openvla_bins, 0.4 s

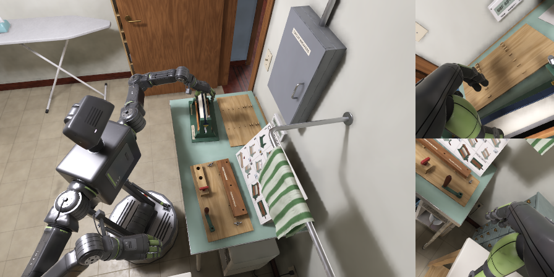R -233 385 848, -2 58 81, 96 -20 17, 96, tips 15 -12 123, 21 106 124, 4 106 125, -13 107 122, -28 104 102. L -19 -224 1390, 3 55 84, -99 15 -6, 72, tips 15 -3 125, 24 -91 126, 6 -91 126, -10 -41 65, -21 -39 59. Base. Camera 1212, 3 -58 -81

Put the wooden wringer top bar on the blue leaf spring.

128 128 128 128 128 128 255 128 128 128 128 128 128 128 128 128 128 128 128 128 128 128 153 176 68 125 124 127 216 128 128 128 128 128 128 128 128 128 128 128 128 128 128 128 128 128 128
